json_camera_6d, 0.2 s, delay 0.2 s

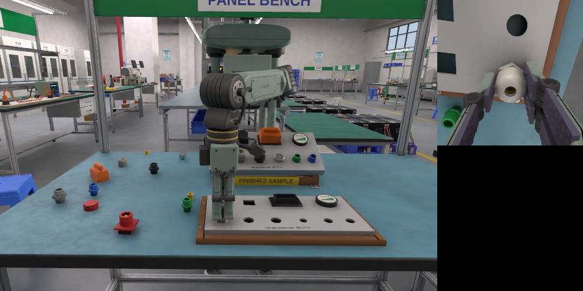R 6 132 591, -1 97 26, 12 26 -96, 31. Base. Camera 336, 1 -97 -26
{"arm": {"position": [0.006, 0.132, 0.591], "rotation": [0.993, -0.021, 0.114, 0.116, 0.260, -0.959], "gripper": 0.031}, "base": [0.000, 0.000, 0.000]}

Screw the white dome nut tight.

{"arm": {"position": [0.006, 0.132, 0.591], "rotation": [0.744, 0.179, -0.643, -0.668, 0.182, -0.722], "gripper": 0.030}, "base": [0.000, 0.000, 0.000]}
